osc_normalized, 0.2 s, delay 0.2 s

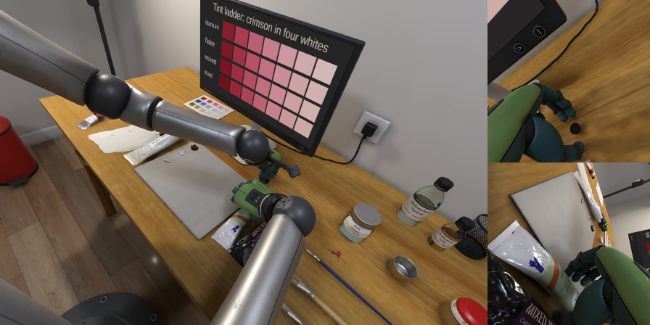R 559 17 24, 38 25 -89, -43 90 7, 49, tips 14 15 124, 21 79 125, 4 79 125, -12 80 122, -28 81 109. L 662 104 18, 4 3 -100, -87 -49 -5, 36, tips 15 -21 124, 23 -72 125, 6 -73 125, -10 -40 66, -22 -39 60. Camera 324 -261 520, 41 61 -68, 89 -44 13

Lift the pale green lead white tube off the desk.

[0.000, 0.000, -0.030, 0.000, 0.000, 0.000, 0.55, 0.002, 0.055, -0.011, 0.000, -0.033, -0.003, 0.000, -0.013, -0.003, 0.000, -0.015, 0.000, 0.000, -0.015, 0.000, 0.004, 0.001, -0.020, 0.000, 0.000, 0.000, 0.24, 0.000, 0.000, 0.000, 0.000, 0.000, 0.000, 0.000, 0.000, 0.000, 0.000, 0.000, 0.000, 0.000, 0.000, 0.000]
